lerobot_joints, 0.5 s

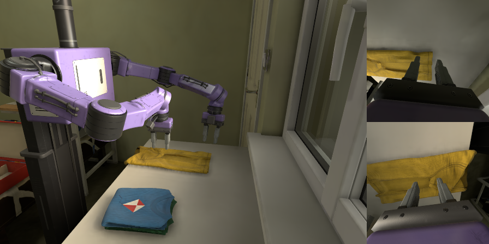R joints 72 15 89 102 -75 -101 27, 378 59 844, -3 7 -100, -100 -3 3, 46. L joints 74 35 95 72 -60 -95 -38, 580 170 840, -9 -20 -98, 98 -20 -4, 40. Torso joints 745. Base. Camera 642 -786 1258, -18 93 -33, 98 20 1
{"right_j1.pos": 72.1, "right_j2.pos": 14.6, "right_j3.pos": 89.0, "right_j4.pos": 101.8, "right_j5.pos": -74.6, "right_j6.pos": -101.2, "right_j7.pos": 27.4, "right_grip.pos": 49, "left_j1.pos": 74.3, "left_j2.pos": 34.7, "left_j3.pos": 95.1, "left_j4.pos": 71.5, "left_j5.pos": -59.9, "left_j6.pos": -95.1, "left_j7.pos": -37.7, "left_grip.pos": 43, "t1.pos": 744.8, "forward.pos": 0.0, "left.pos": 0.0, "turn_left.pos": 0.0}

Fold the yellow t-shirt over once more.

{"right_j1.pos": 70.6, "right_j2.pos": 15.2, "right_j3.pos": 96.2, "right_j4.pos": 82.6, "right_j5.pos": -70.8, "right_j6.pos": -100.4, "right_j7.pos": 6.6, "right_grip.pos": 43, "left_j1.pos": 74.2, "left_j2.pos": 32.1, "left_j3.pos": 93.6, "left_j4.pos": 69.6, "left_j5.pos": -60.8, "left_j6.pos": -94.1, "left_j7.pos": -31.6, "left_grip.pos": 43, "t1.pos": 744.7, "forward.pos": 0.0, "left.pos": 0.0, "turn_left.pos": 0.0}
